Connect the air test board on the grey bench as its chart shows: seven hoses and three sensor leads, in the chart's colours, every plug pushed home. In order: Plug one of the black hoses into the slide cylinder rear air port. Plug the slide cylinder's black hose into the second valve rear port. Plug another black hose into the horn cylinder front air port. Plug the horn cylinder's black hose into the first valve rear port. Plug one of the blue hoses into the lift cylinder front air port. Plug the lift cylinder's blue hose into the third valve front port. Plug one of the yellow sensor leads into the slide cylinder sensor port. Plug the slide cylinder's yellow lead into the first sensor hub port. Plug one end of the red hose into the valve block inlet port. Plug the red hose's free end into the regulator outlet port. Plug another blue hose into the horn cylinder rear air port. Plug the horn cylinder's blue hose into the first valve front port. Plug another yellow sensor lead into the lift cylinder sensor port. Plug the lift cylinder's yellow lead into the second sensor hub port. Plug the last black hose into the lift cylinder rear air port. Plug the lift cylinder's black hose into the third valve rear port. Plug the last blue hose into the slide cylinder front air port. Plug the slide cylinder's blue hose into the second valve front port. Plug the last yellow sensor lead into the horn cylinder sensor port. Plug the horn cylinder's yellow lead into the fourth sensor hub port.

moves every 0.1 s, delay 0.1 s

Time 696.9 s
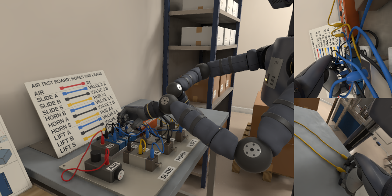C515 R558604494500600501599500486000t517536605i519556608m506545562r490543556l478542551e579542554 L474584443425557465546505411012t517472606i517433607m506456576r490459564l479461559e572574381

L499500500500501497500i500500501m500499500
L499500500500501497500r500501501
Rt505519489i505481485 L499501501501502496500i500501500m500500499
L499500501501502496500i500502500
L499500501500501496500
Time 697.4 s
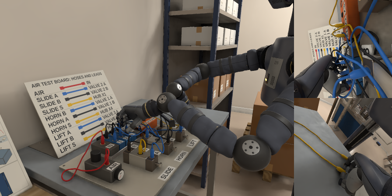C515 R558604494500600501599500486000t517535605i519555608m506545562r490543556l478542551e579542554 L473584443428561468543504410011t517471606i517434608m506456575r490460566l479461559e570573380

L499500501500501496500
L499500501501502496500i500501500
L499501500501502496500m500499500
L499501500501501497500
L499500501500501497500
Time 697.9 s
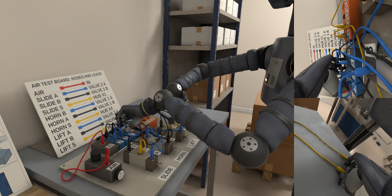C515 R558604494500600501599500486000t518535605i519555607m506545562r490543556l478542551e579542554 L473584443432567470541502409010t517471606i518436608m506456574r490460566l479461559e568570380

L499500501500501496500
hold
Lm499500500
L500500500
Lt500495500i500505500
Lm500500501
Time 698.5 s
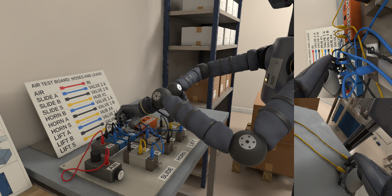C515 R558604494500600501599500486000t518535605i519555607m506545562r490543556l478542551e579542554 L473584444434569471540500408010t517471606i518436608m506456574r490460566l479461559e567569380

Rt503519490 Li500505500
Li501505500
Lt500499500i501505500
Lt501498500i501506500
Lt500501500i500501499
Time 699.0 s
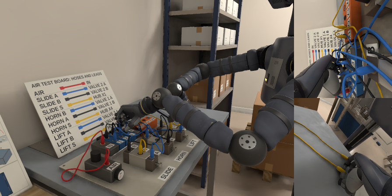C515 R558604494500600501599500486000t518535605i519555607m506545562r490543556l478542551e579542554 L473584444434569471540500408001t517466606i519442609m506457574r490460566l479461559e567569380

Lt501494497i501508496m500500499r500500499l500500499
Lt502487493i503514491m500500497r500500497l501500497
Lt502481489i504519487
Lt502483490i504518488m500500497r500500497l501499497
Lt501486492i503514491m500500497r500500497l501499497
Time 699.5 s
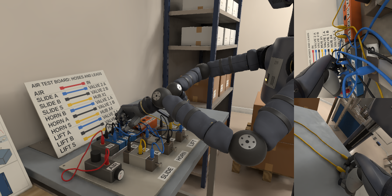C515 R558604494500600501599500486000t518535605i519555607m506545562r490543556l478542551e579542554 L473584444434569471540500408000t518465607i518443609m506457571r490460563l479461557e567569380

Lt501490494i502511493m500500497
Lt501489494i502512493m500500497r500500497l500500498
Lm500500497r500500497l500500498
L500502500499499502500m500500497l500500498
L503504499498497505500t501486493i499514491m500500497r500499498l500499498
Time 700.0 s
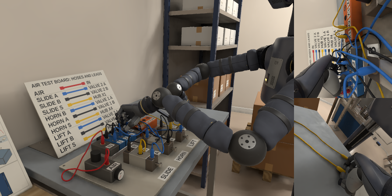C515 R558604494500600501599500486000t518535605i519555607m506545562r490543556l478542551e579542554 L473584444433569471540501408000t518465607i523444609m506456567r490460559l479460553e567569380

L504506499498497506500t502484491i498515490m500500497
L503509498t503482489i500518488
L501510497t504480488i503520486m500499498r499499499l500499499
L500513497t505478486i505522484
L500515497r499499499
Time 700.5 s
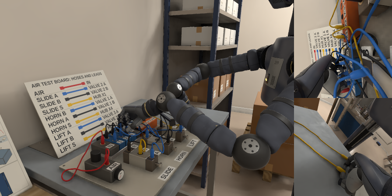C515 R558604494500600501599500486000t518535605i519555607m506545562r490543556l478542551e579542554 L474585444429563468543502410001t516465607i518443609m506456563r490459557l478459551e569572380

L500518496r500498499
L500519496t505478486
hold
hold
hold
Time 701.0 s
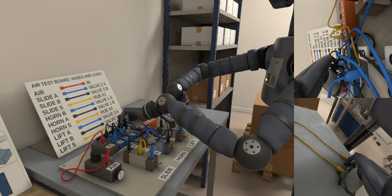C515 R558604494500600501599500486000t518535605i519555607m506545562r490543556l478542551e579542554 L474586444429563469543503410000t514464606i518443610m506455563r490457556l478458551e570572380

L500511497
L500507498
L500503499
L500500500
L500499500t505485491i504516487m500501502r500501502l500501501
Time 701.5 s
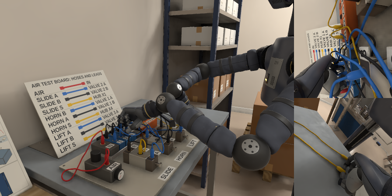C515 R558604494500600501599500486000t518535605i519555607m506545562r490543556l478542551e579542554 L474586444430564468543502410000t515464606i518443610m506455563r490457556l478458551e570572380

Lt503497497i501503494m500500506r500501504l501502505
Lt502505501i499494497m500503509r500503507l501503506
Lt502508502i499492498m500501505r500502508l501501507
R500501500 Lt501509503i499492500m500500504r500501505l500500504
Lt500504500i499494500m500500505l500500503
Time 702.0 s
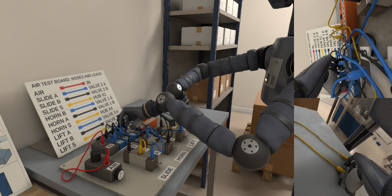C515 R558604494500600501599500486000t518535605i519555607m506545562r490543556l478542551e579542554 L474586444430564468543501410007t517469607i518437607m506457571r490460564l479461558e569572380

Lt500500499m500499505r500500502
Rt503518491i505481485 Lm500499505r500500502
L498498500500500498500
L497495500501500496500i500500501
L496494500502500496500i500501501
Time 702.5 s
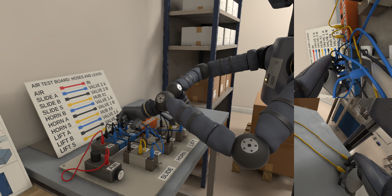C515 R558604494500600501599500486000t518535606i519555607m506545562r490543556l478542551e579542554 L474585443432566468543501410012t517471607i517433607m506456577r490460567l479461560e569571380

L496494500501500496500r500500499
Li500502500m500499500
Lm500500499
hold
Li500501500m500500499
L499499501501500499500
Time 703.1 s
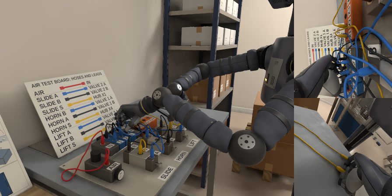C515 R558604494500600501599500486000t518535606i519555607m506545562r490543556l478542551e579542554 L473584443435569469543500410010t517471606i517435608m506457576r490460566l479461560e567569381

L498499500501500498500
L498499500501501498500
L498499500501502497500m500499500
L498499500501502497500
Lm500499500
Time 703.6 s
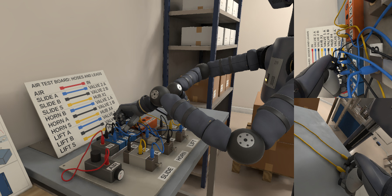C515 R558604494500600501599500486000t518535606i519555607m506545562r490543556l478542551e579542554 L473584443437572472541500409010t517471606i518436608m506456574r490460566l479461560e566568381

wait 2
Lt500495500i501505500
Lm500500501
Li501505500
Lt500498500i500505500
L500500500500500499500i500501500
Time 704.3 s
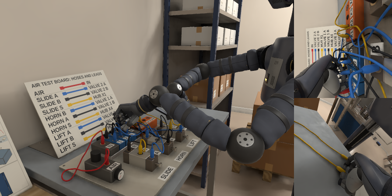C515 R558604494500600501599500486000t518535606i519555607m506545562r490543556l478542551e579542554 L472584444437572472540500409003t517466607i518440608m506456574r490460566l479461560e565567381

Lt500498500
Lt500497500i500499499
Lt500499499
Lt501494496i501509496m500500498r500500499l500499499
Lt502487491i503516491m500500497r500500497l501500497
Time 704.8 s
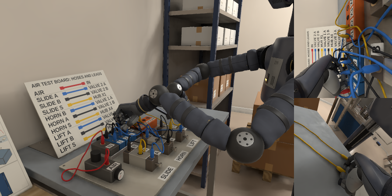C515 R558604494500600501599500486000t518535606i519555607m506545562r490543556l478542551e579542554 L472584444437573472540500409001t517464607i518440608m506456574r490460566l479461560e565567381

Lt503481488i505520487m500500497
Lm500500497r500500497l501500497
Ri505480484 Lt502484491i504516490m500500497r500500497l501500497
Lt501488494i502513493m500500497r500500497
L499501500t501491495i502510495m500500497r500500497l500500498
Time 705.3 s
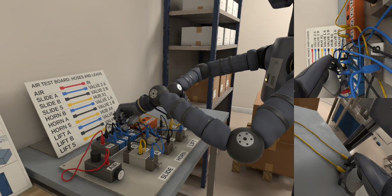C515 R558604494500600501599500486000t518535606i519555607m506545562r490543556l478542551e579542554 L472583444437573472540500409000t518464606i518443608m506456569r490460561l480461555e565567381

Lm500500497r500500497l500500498
Lt501488493i497512493m500500497l500500498
Lt503486492i501513492m500500497r500499498l500499498
Lt502486492m500500497
Lt502484491i503515491r499499499
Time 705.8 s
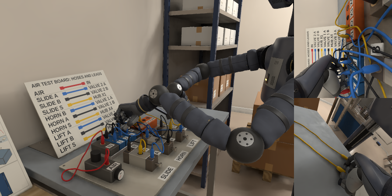C515 R558604494500600501599500486000t518535606i519555607m506545562r490543556l478542551e579542554 L473584444438573472540500408000t517465607i518443608m506456565r491460558l479460552e565567381

L500501499501499503500t503482489i504517489m500499498r499499499l500499499
L502502499501497507500t503480487i504518487
L503502499501496508500t504478486i505520485r500499499l500499499
L504503500501497507500r500499499l500499499
L503505500501498505500
